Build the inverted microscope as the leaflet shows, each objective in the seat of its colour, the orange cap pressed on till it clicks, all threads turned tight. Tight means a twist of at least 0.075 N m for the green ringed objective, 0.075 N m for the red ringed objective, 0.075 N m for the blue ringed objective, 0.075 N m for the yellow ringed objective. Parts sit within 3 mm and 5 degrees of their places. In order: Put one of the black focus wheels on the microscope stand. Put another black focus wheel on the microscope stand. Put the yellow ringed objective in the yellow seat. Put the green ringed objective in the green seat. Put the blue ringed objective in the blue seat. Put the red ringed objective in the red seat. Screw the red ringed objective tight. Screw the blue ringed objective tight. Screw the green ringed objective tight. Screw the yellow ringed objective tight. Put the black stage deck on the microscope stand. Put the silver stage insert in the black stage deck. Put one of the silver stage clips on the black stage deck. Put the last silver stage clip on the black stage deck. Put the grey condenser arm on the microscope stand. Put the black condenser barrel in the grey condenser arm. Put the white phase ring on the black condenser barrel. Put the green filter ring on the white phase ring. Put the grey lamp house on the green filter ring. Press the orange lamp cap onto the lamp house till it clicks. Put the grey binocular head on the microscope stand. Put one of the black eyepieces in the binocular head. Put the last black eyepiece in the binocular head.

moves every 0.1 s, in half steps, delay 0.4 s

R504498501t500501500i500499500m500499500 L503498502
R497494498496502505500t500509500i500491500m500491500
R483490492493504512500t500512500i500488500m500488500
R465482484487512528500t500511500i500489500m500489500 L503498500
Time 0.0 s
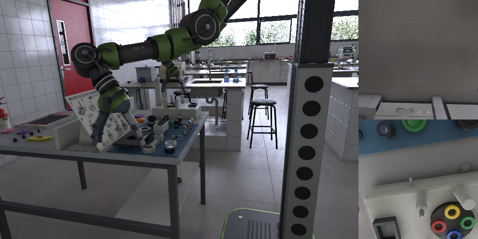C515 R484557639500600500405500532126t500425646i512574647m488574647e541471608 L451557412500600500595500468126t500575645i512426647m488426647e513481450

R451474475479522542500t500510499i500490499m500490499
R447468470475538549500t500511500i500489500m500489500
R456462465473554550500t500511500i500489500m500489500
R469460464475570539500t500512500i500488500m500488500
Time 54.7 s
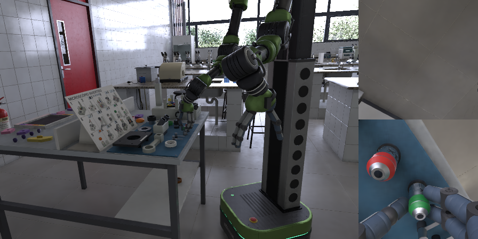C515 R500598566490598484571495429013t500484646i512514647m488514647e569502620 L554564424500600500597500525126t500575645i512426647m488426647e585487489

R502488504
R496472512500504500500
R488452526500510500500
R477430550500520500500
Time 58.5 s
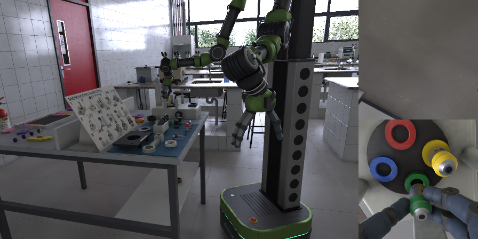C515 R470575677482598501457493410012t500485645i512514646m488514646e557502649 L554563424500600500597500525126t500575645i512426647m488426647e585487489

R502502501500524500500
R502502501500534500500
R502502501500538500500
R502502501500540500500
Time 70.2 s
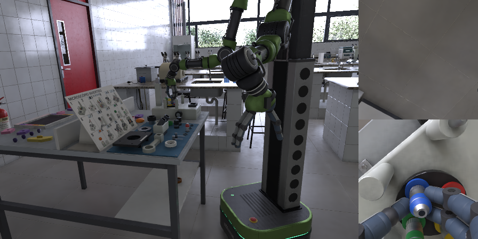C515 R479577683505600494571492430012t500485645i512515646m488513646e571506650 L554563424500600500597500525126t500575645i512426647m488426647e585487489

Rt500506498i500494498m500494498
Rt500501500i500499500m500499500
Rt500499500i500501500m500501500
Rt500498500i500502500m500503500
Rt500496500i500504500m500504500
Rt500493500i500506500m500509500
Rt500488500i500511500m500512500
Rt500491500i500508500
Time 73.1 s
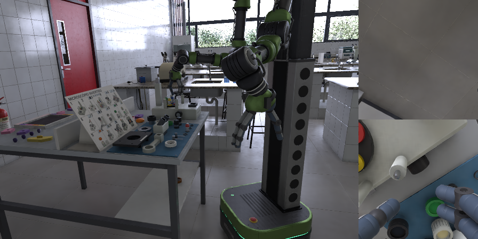C515 R489563637498599490572494431039t500471645i512527646m488527647e589508644 L554564424500600500597500525126t500575645i512426647m488426647e585487489

R536546366494502505500
R537552368494502505500
R536556369494502505500
R534560378494500505500
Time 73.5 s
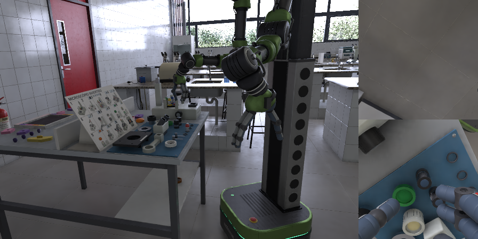C515 R495569614496599488572495431039t500471645i512527646m488527647e589508644 L554564424500600500597500525126t500575645i512426647m488426647e585487489

R532562391495500504500
R525558411495500504500
R519544439
R512530464
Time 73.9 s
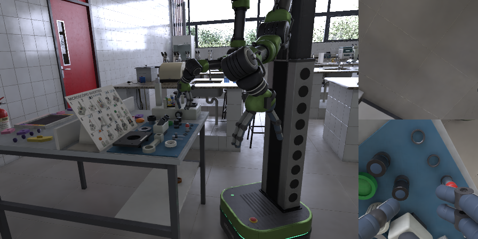C515 R500578592492599485571495430039t500471645i512527646m488527647e585508640 L554564424500600500597500525126t500575645i512426647m488426647e585487489

hold
hold
hold
hold
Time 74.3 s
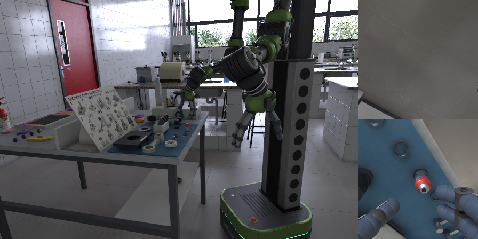C515 R503586580491598484571495430039t500471645i512527646m488527647e581507635 L554564424500600500597500525126t500575645i512426647m488426647e585487489

R502518501499502502500t500504500i500495500m500495500
R500536500
R502548501m500495500
R502548501500500500500t500504501i500495500m500495500
R502542504t500504501i500495500m500495500
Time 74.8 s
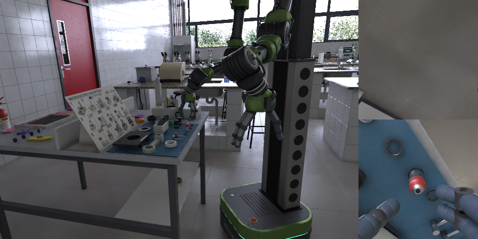C515 R504587579491598483571495430039t500471645i512527646m488527647e580507635 L554564424500600500597500525126t500575645i512426647m488426647e585487489

R502532504t500504500m500495500
R500520503t500505500i500495500m500495500
Rt500506500i500495500m500495500
R502504501i500495500m500495500
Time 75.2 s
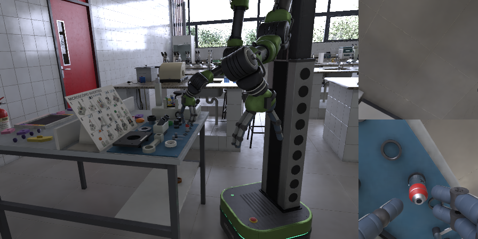C515 R504594579490598483571495429028t500476645i512521646m488521647e578506633 L554564424500600500597500525126t500575645i512426647m488426647e585487489

Rt500505500i500495500m500495500
Rt500501500i500499500m500499500
Rt500506497i500497498m500496498
Rt500511495i500493497m500493497
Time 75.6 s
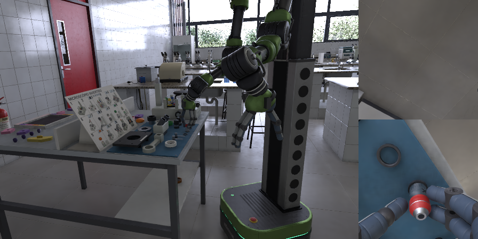C515 R503598579490598483571495430017t500482646i512516647m488516647e577506632 L554564424500600500597500525126t500575645i512426647m488426647e585487489

Rt500514494i500490496m500490496
R500496503t500512495
R500488503m500490496
R501472516500502500500
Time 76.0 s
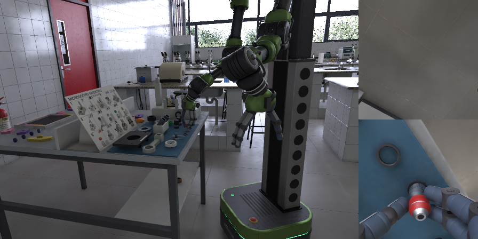C515 R504598579490598483571495430014t500484645i512515646m488515647e577506632 L554564424500600500597500525126t500575645i512426647m488426647e585487489

R500450533500508500500
R497430563500514500500
R495414596500520500500
R493408625500522500500
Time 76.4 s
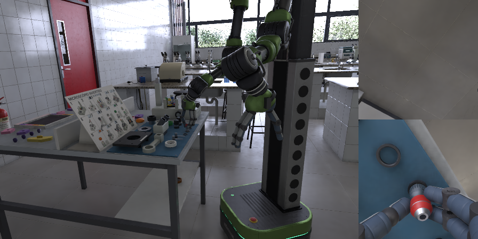C515 R503597579490598483571495429012t500485645i512515646m488514646e578506632 L554564424500600500597500525126t500575645i512426647m488426647e585487489

R492410647500524500500
R492416657500526500500
R492426664500528500500
R491434668502528501500
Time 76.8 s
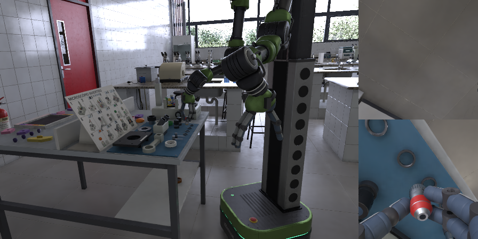C515 R503586589489598484565495424012t500485645i512515646m488514646e585508641 L554564424500600500597500525126t500575645i512426647m488426647e585487489

R490442670503528500500
R487452673503528500500
R483464675501530498500
R472480674502530501500
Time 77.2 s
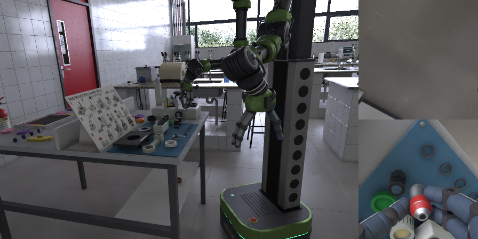C515 R501573615487598485553494416012t500485645i512515646m488514646e596508647 L554563424500600500597500525126t500575645i512426647m488426647e585487489

R456500667502532501500
R444520653502530501500
R437538633502528501500
R443544602502524501500
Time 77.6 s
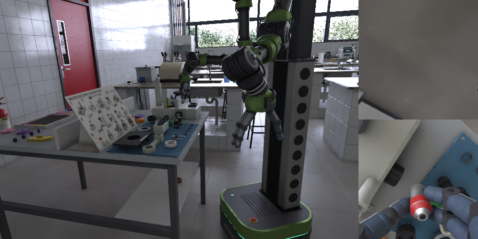C515 R499565642486598487539494408012t500485645i512515646m488514646e599507645 L554564424500600500597500525126t500575645i512426647m488426647e585487489

R458538569502518501500
R474526541
hold
hold
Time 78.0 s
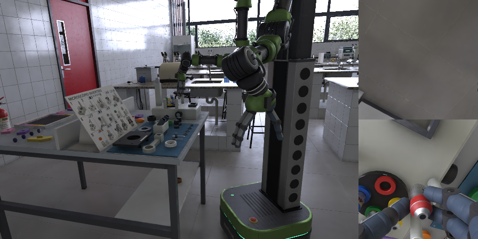C515 R491568666484598490524494403012t500485645i512515646m488514646e588508644 L554564424500600500597500525126t500575645i512426647m488426647e585487489

hold
Rt500510496i500490496m500490496
hold
R502502501
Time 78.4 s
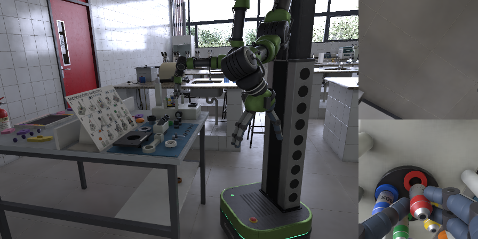C515 R486573673483598491518494402012t500485645i512515646m488514646e584508645 L554563424500600500597500525126t500575645i512426647m488426647e585487489

R502506501498502499500
R500510503497502498500
R500512503
R500512503495500496500
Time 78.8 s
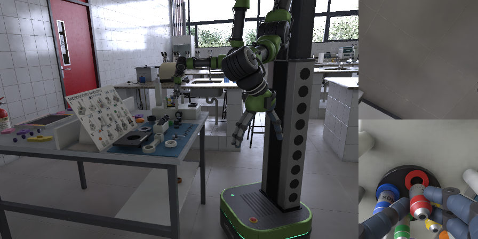C515 R486573673483598491518495402012t500485645i512514646m488514646e584508645 L554564424500600500597500525126t500575645i512426647m488426647e585487489

R500512503
R500512503
R500512503
R502512501
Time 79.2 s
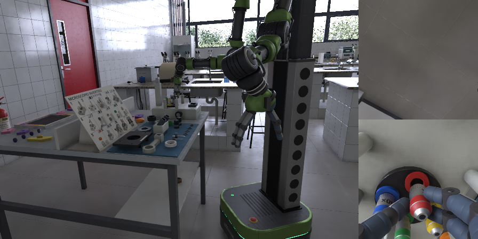C515 R486575673484598490517493402012t500485645i512514646m488514646e583508646 L554563424500600500597500525126t500575645i512426647m488426647e585487489

R502508501500510500500
R502504501500522500500
R502502501500534500500
R502502501500538500500
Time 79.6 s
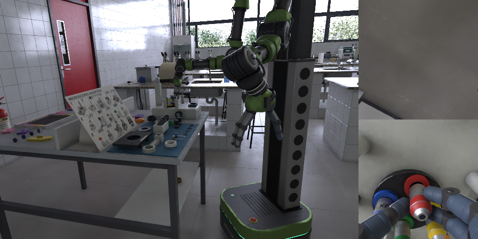C515 R486577673485598489517491402012t500485645i512514646m488514646e582507646 L554563424500600500597500525126t500575645i512426647m488426647e585487489

R502502501500540500500
R502502501500540500500
R502498501500532500500
R502494501500520500500
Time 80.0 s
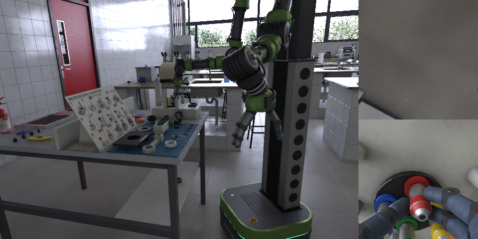C515 R486577673483598491502492400012t500485645i512514646m488514646e580507646 L554564424500600500597500525126t500575645i512426647m488426647e585487489

hold
R502494501
hold
R502498501
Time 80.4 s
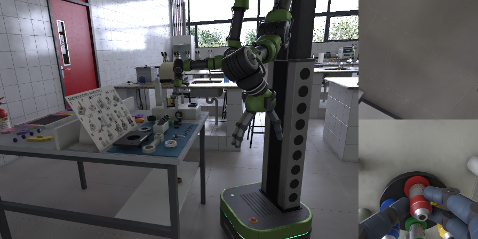C515 R486577673482598495484492402012t500485645i512514646m488514646e578507646 L554564424500600500597500525126t500575645i512426647m488426647e585487489

hold
hold
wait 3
Rt500510497
Rt500505499i500495499m500495499
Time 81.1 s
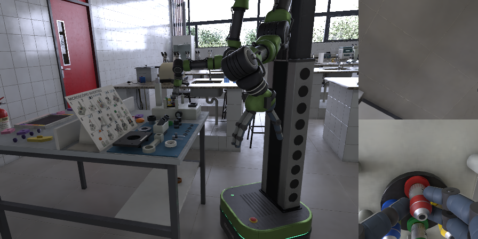C515 R486577673482598495483492402014t500483645i512515646m488515647e578507646 L554563424500600500597500525126t500575645i512426647m488426647e585487489

Rt500499500i500501500m500501500
Rt500499500i500502500m500502500
Rt500497500i500503500m500503500
Rt500497500i500504500m500504500
Rt500491500i500509500m500510500
Rt500483500i500517500m500517500
Rt500476500i500523500m500524500
Rt500473500i500527500m500527500
Rt500472500i500529500m500529500
Rt500472500i500528500m500525500
